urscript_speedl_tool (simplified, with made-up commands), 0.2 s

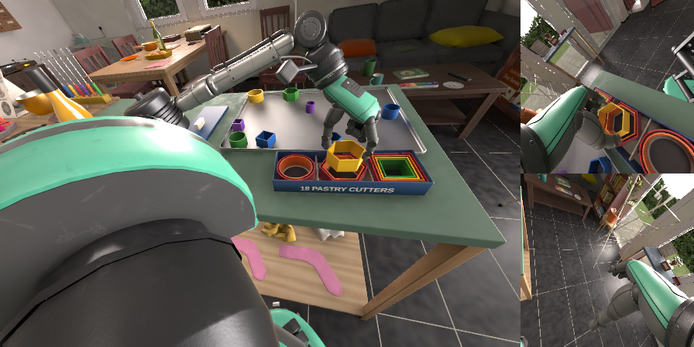R 468 -12 -87, 0 100 -1, 84 1 55, 96, tips 15 -12 123, 21 106 124, 4 106 125, -13 107 122, -28 104 102. L 145 267 317, -1 100 -1, -79 0 62, 42, tips 15 -8 125, 15 -85 125, 6 -45 62, -10 -42 56, -22 -41 51. Base. Head 57 40. Camera 354, -10 70 70, 99 14 0

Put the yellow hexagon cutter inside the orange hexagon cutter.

right: speedl(in_tool([0.000, 0.000, 0.000, 0.00, 0.00, 0.00]), a=5)
right: rq_move(0)
right: set_thumb([0.000, 0.000, 0.000])
right: set_index([0.000, 0.000, 0.000])
right: set_middle([0.000, 0.000, 0.000])
right: set_ring([0.000, 0.000, 0.000])
right: set_little([0.000, 0.000, 0.000])
left: speedl(in_tool([0.003, -0.008, 0.001, 0.00, 0.00, 0.00]), a=5)
left: rq_move(184)
left: set_thumb([0.000, 0.000, 0.000])
left: set_index([0.000, 0.000, 0.000])
left: set_middle([0.000, 0.000, 0.000])
left: set_ring([0.000, 0.000, 0.000])
left: set_little([0.000, 0.000, 0.000])
set_base([0.000, 0.000, 0.00])
set_head([0.00, 0.00])
